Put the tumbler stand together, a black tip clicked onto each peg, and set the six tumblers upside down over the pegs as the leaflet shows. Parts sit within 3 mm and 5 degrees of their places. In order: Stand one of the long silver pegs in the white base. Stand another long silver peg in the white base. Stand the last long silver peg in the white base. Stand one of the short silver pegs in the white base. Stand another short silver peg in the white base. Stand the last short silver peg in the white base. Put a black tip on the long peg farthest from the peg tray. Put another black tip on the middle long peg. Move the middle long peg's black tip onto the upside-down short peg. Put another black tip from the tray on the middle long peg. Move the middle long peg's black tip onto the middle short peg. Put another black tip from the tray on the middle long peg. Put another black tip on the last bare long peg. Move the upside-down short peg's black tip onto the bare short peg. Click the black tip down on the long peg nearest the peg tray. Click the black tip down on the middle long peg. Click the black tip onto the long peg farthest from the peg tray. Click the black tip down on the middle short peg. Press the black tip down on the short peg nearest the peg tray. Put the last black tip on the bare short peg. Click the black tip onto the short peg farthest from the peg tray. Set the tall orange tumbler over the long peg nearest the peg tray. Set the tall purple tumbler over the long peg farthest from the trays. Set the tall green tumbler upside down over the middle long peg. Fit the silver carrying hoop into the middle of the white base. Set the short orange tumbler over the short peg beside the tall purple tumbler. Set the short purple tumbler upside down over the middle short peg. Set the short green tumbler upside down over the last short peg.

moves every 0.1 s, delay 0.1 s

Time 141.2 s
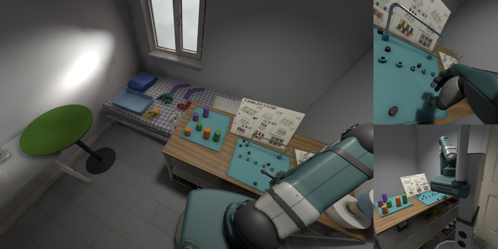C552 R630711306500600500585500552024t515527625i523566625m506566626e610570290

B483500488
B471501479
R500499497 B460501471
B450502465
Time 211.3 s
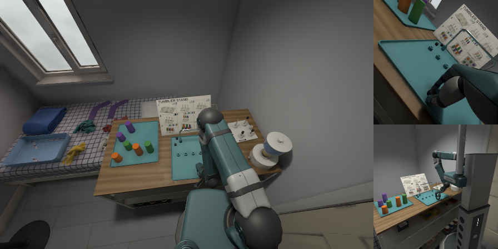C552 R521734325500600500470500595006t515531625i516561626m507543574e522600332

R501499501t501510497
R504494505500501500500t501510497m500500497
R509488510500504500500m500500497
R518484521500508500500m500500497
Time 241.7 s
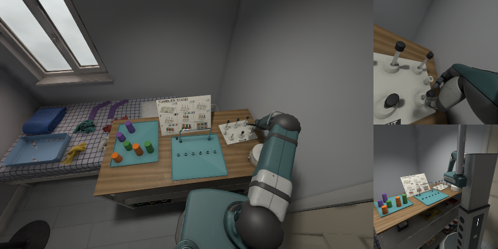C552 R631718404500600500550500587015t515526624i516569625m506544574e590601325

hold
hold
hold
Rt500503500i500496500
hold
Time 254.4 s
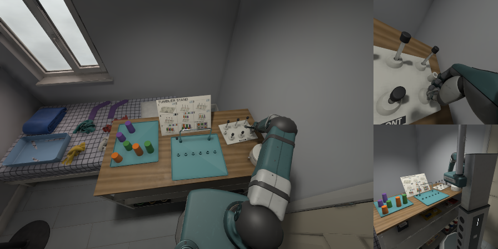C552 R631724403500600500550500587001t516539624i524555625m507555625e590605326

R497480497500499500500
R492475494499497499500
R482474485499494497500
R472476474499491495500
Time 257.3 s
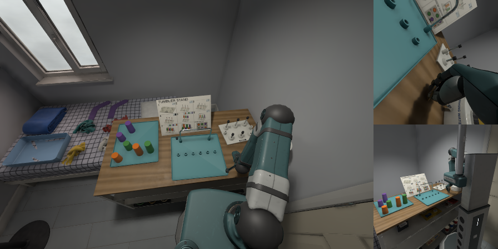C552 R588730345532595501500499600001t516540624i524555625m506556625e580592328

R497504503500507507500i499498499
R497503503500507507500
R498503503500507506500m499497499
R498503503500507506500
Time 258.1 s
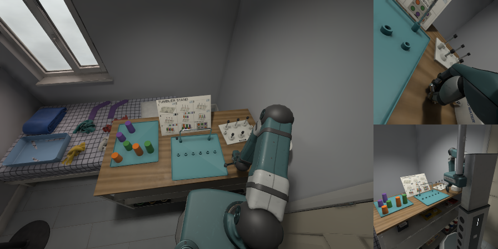C552 R586732347515599497520500598004t515538624i524557626m506556625e580592328

R499503503501506505500
R499503502501505504500
R499503502501504503500
R499502502501504503500
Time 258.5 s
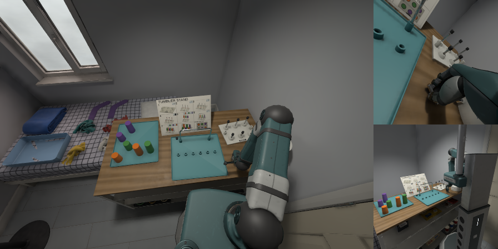C552 R586733348508600497528500596005t515537625i525558626m506556625e580593328

R500502502501504503500
R500502502501504503500
R500502502501503502500
R500502502501503502500
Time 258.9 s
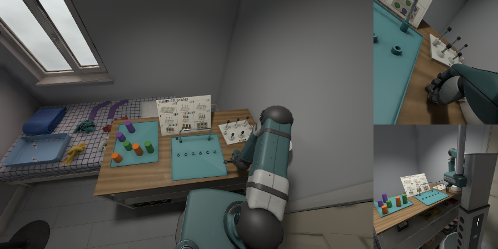C552 R585734349504600498534500594005t515537625i524558626m506556625e580594328

R500503502501504503500
R500503502501504503500
hold
R499501501501501501500
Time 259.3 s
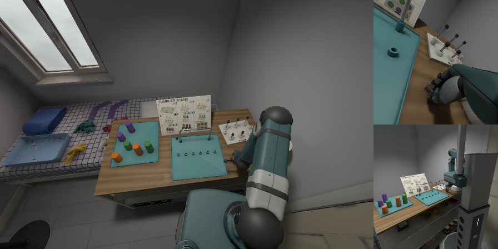C552 R585735349500600499538500592005t515536625i524557626m506556626e581594329

hold
hold
R500501500500500500500t502508498m500498499
hold
Rt502506498i499497499
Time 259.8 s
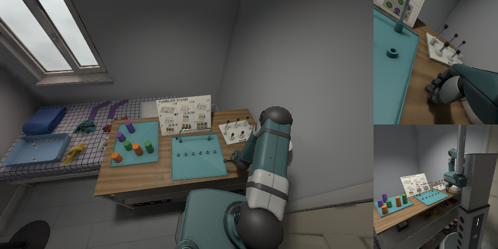C552 R585735349500600500539500592005t515536625i524557626m506556626e581595329

Rt500502500i500499500m500499500
Rt500499500i500501500m500501500
Rt500497500i500503500m500503500
Rt500495500i500505500m500505500
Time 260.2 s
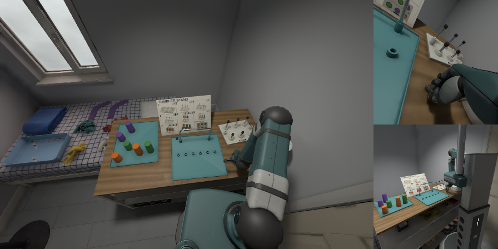C552 R585735349500600500539500592007t515536625i524558626m506557626e581594329

Rt500489499i500511499m500510499
Rt500489499i500511499m500508499
Rt499490499i499509499m500504500
Rt499493500i500501500
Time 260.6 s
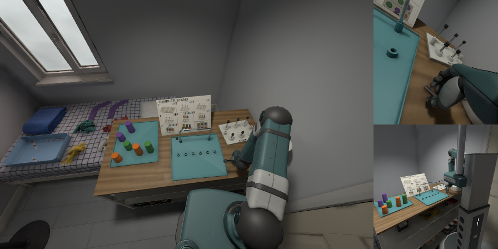C552 R585735349500600500539500592026t515527624i524568625m506567625e581595329

Rt500499500i500501500m500501500
Rt501507500i500498500m500499500
Rt501509499m500499499
hold
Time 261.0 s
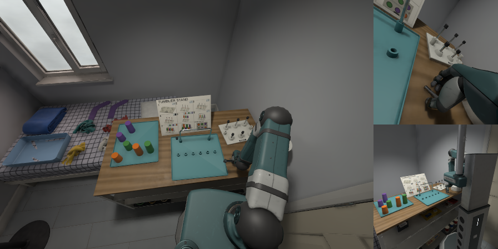C552 R585735349500600500539500592027t515526624i524569625m506566625e581595329

hold
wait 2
R500499500
R500495500t499496501i500498500m500501501
R500490500t499499501i500500501m500500501
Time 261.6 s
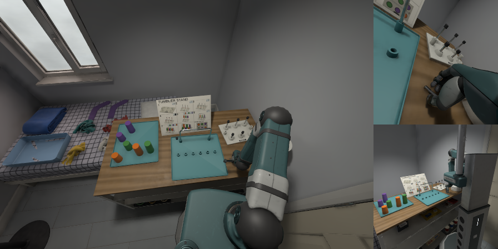C552 R585735349500600500539500592020t516531623i524568625m506565624e581595329

R500488500t500501500i500499500m500499500
R500490500t500498501i500501500m500501500
R500493500i500499500m500501500
hold
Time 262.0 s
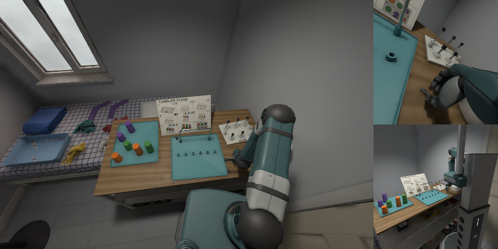C552 R585731350500600500539500592021t515530624i524567625m506565625e580590328

R500498500
Ri500499500
hold
hold
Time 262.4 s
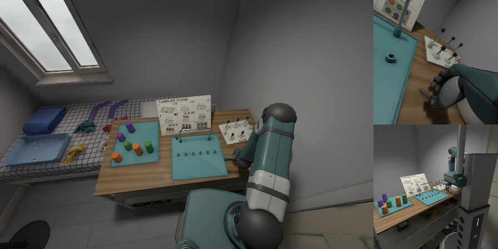C552 R585730349500600500539500592024t515528625i524566625m506566625e580589327

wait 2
Rt500496501i500506502m500496498
Rt500484502i498519503m499484486
Rt500475501i497529501m499479470
Rt500466498i494526498m500483459
Ri495521496m501493465
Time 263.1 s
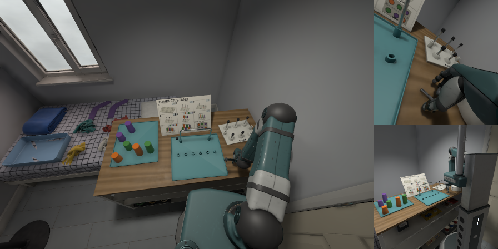C552 R585730349500600500539500592050t515504626i521593627m505545595e580589327

Ri494512496m501498482
Rt500494498i497507498m500499494
Rm500500497
hold
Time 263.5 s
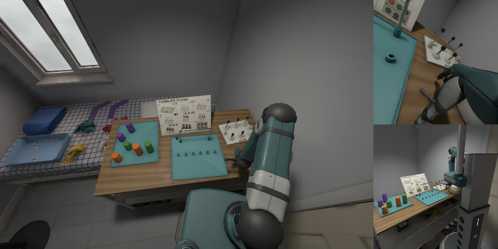C552 R585730349500600500539500592070t515489623i516605624m506543577e580589327

hold
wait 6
R503499500500502501500t500514502i500487502
R506499499501504502500t500516500i499483500
R506499499501505502500t500516497i500485497
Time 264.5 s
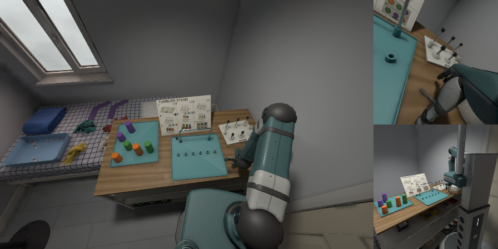C552 R586730349499600500540500592068t515490623i516603624m506544575e580589327

R505499499501504502500t500511491i500488488
R503499500t501512484i501488484
R502499500500501500500t501509486i501489487
R502500500500501500500t501511490i501490493
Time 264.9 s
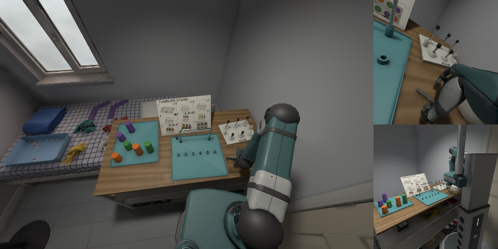C552 R588729349497600501545500589037t516511616i516581614m506544575e582589326

R501500500t501511496i501491498
Rt501510499i501495500
Rt500502500i501495500
hold
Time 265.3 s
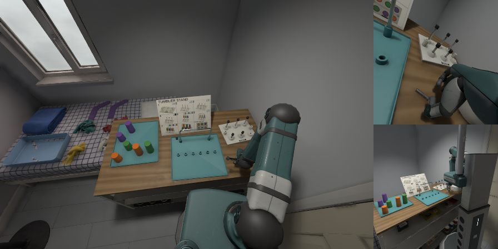C552 R588729349497600502546500589018t517523606i517570608m506544575e582589326

Rt500499500
Rt500503500
hold
R500504499t500500499i500498500
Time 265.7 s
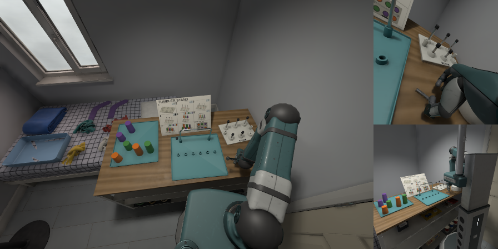C552 R588729349497600502546500589015t517525607i518567608m506544575e582589326

R499511498t500501499i500497499m500500497
R499517498500500500500i500499500m500500499
R498519498t500503500i500498499m500500498
R499518499t501501501i500502501m500500502
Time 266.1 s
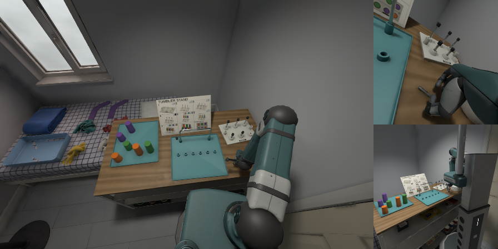C552 R588733349497600501546500589013t517526606i518565607m506544573e583593327

R500515500
R500510500
R500506499
R500503500
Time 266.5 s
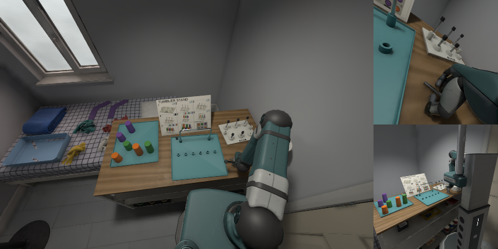C552 R587740348497600501546500589013t518527607i518567608m506544574e583599329

Rt499500500i499500500
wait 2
Rt500505500i500496500
hold
Ri500496500
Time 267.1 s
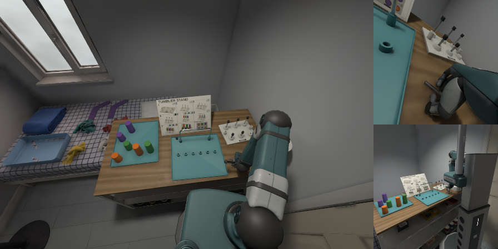C552 R588740349497600502546500589012t517528606i517566607m506544575e583600329

Ri500496500
R500502500i500496501
Rt500498501i500496501
Rt500496501i500496501
Ri501496500
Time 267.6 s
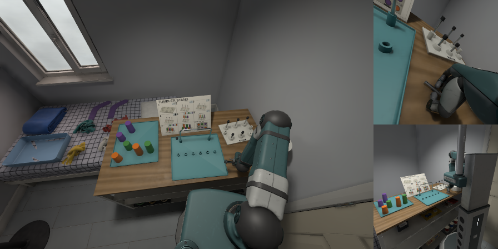C552 R588740349497600502546500589005t518532606i518560607m506544574e583600329

Ri501495500
Rt500499500
Ri500496500
Ri500496501
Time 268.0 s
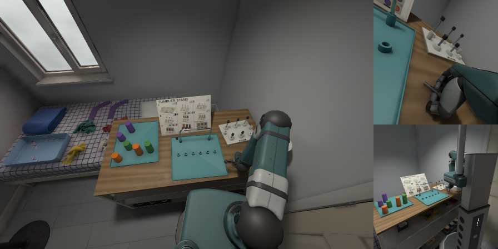C552 R588740349497600502546500589005t517530606i519555607m506544575e583600329

Rt500500501i499500500
Rt500503499i500499499m500500498
Rt501506498i501497498m500500497
hold
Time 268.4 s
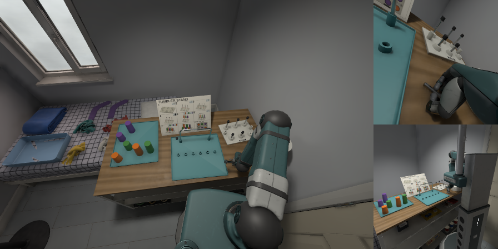C552 R588740349497600502546500589002t517531606i519553606m506544574e583600329

Rm500500497
Ri500496499m500500497
Rm500500497
Rm500500497
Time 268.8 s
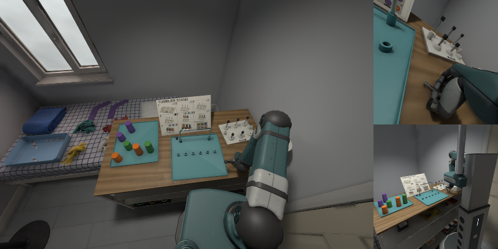C552 R587740349497600502546500589000t518534605i519553607m506544570e583600329

hold
R500502499500501501500m500500497
R501503499501504502500
R501504499502506504500m500500497
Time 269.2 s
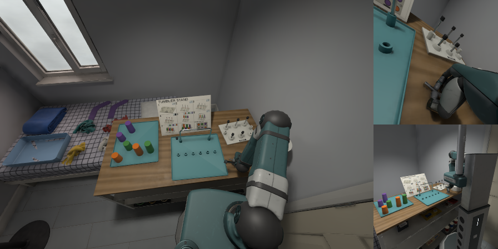C552 R587740349496600503548499588000t518534605i519553607m506544566e583600329

R501504499502508505500
R501504499502508505500
R501504499503508505500m500501498
R501504499503509505500
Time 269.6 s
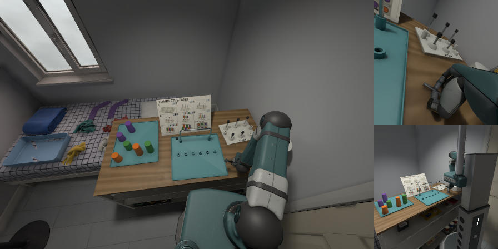C552 R587740349489599508557499582000t518534605i519553607m506544564e584601329

R501504498503509505500
R501504498504509505500
R500504499504508505500
R500504499504508505500
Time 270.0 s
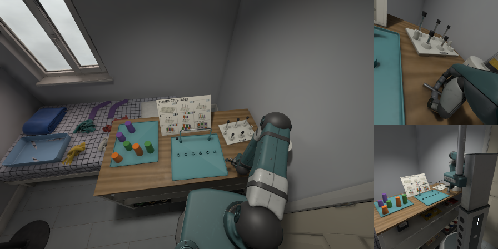C552 R587740349484597515567499574000t518534605i519553607m506545563e585603329

R500504499504508505500
R500504499504508505500
R500505499505508505500
R500505498505508505500
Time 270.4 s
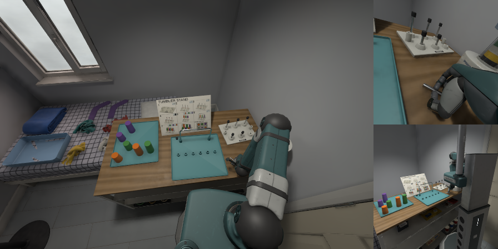C552 R587740349480595523574500567000t518534605i519553607m506545563e585604329

R499505499505508505500t500501500i501495498
R499505499506508505500
R499505499506507504500
R499505499506507504500
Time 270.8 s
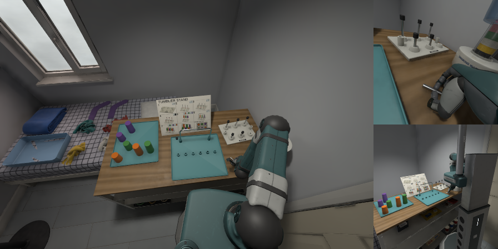C552 R587740349477591533581500558000t518534605i519554607m506545563e586607329

R500505499506507504500
R500505499506507504500
R500505499507507504500
R499505499507507504500
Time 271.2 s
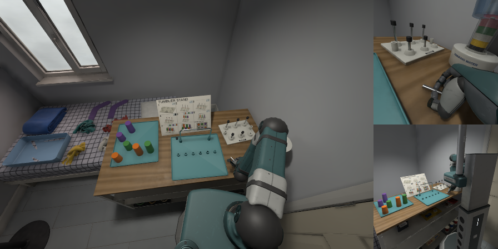C552 R587740349475587543586499550000t518535605i519554607m506545563e586610329

R499505499506505503500
R500505500504504503500
R500505500505504503500
R499505499507505503500
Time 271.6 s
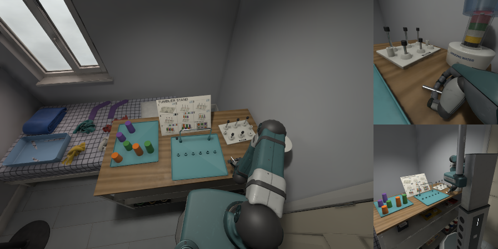C552 R587740350475581553590499543000t518534605i519554607m506545563e586615329

R499506499508506504500
R499506500508505504500
R499505500507504503500
R500505500505503502500
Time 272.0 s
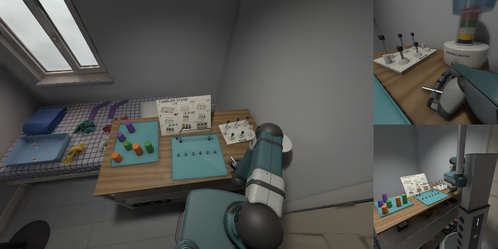C552 R587740350476574563593499537000t518534605i519554607m506545562e586619329

hold
R499505500501501501500
R499505500501501501500
hold
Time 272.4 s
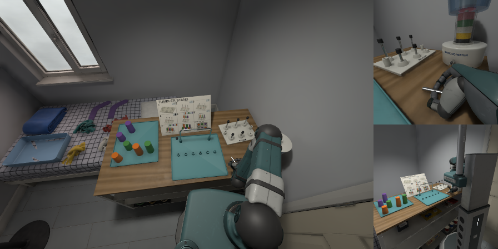C552 R587740350476572565593499536000t518534606i519554607m507545562e586621329

hold
R500496500
R500487500
R500481500i501496498
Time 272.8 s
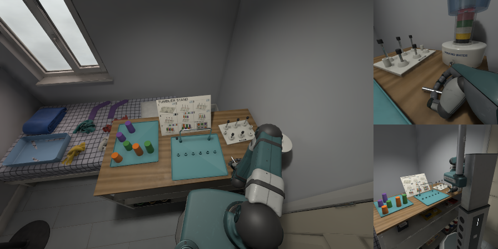C552 R587738350476572565594499535000t518534606i519554608m506545562e586620328

R500482499t500500499i500498499m500500501
R500487500m500499503
R500492501m500499504
hold
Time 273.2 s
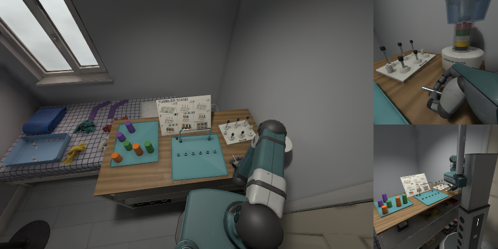C552 R587732349476571566594499535001t518533606i519554608m506544564e587613328

Rm500500502
hold
hold
R500498501498499498500
R501495501496497497500
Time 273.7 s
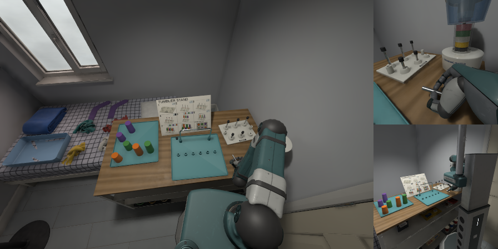C552 R587731350476571566594499535001t518533606i519554608m506544567e586612328

R502496501492494495500
R502498502489492493500
R502499502488490492500
R501499502488489492500m500500501
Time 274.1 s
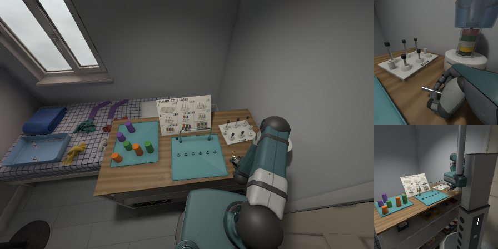C552 R587730350476579556590497543001t518533606i519554608m506544567e586607328

R500499502488488492500
R500499501489488491500
R500499501490487491500
R500499501490487491500
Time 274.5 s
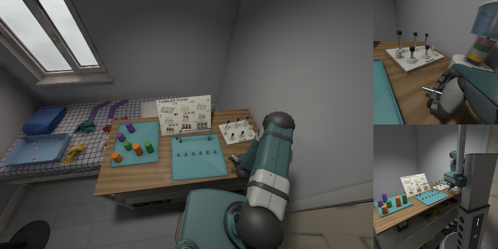C552 R588730350479590538581494558000t518533606i519554608m506544567e586600327

R499499501491487491500
R499499501492487491500
R499499501492486491500
R499499501493486490500
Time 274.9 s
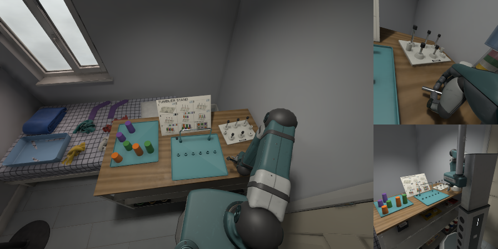C552 R588730349487597522568493573000t518533606i519554608m506544567e585595327

R500499502494486490500
R499500501494486490500
R499500501495486490500
R499500501496486489500
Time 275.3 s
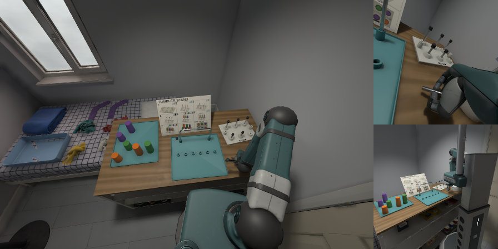C552 R588730349498599510549492587000t518533606i519554608m506544567e583593327

R499499501497486489500
R499499500497486489500
R499500500498486488500
R498500501498486488500
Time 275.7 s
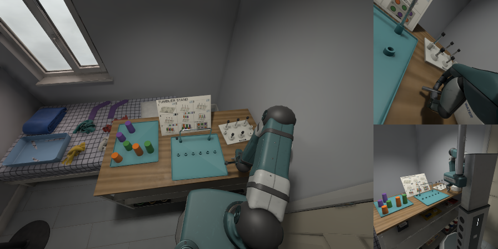C552 R589730350515599506526490596000t518533606i519554608m506544567e581593328

R498500500499487488500
R499500500500487487500
R499500500500487487500
R499500500501487487500
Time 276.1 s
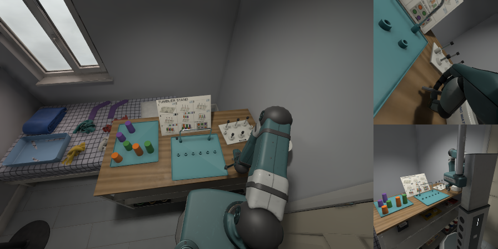C552 R589730350530595509507489599000t518533606i519554608m506544567e580595329

R498500500501488486500
R498500500502488486500
R499500500502489486500
R499500499503490486500
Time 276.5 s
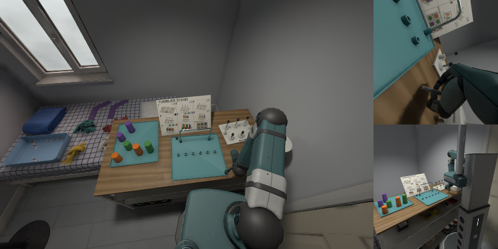C552 R589729350548586518484488598000t518533606i519554608m506544567e579600331

R499500499503490485500
R499501499503490485500
R499500500504491485500
R499500500504492486500
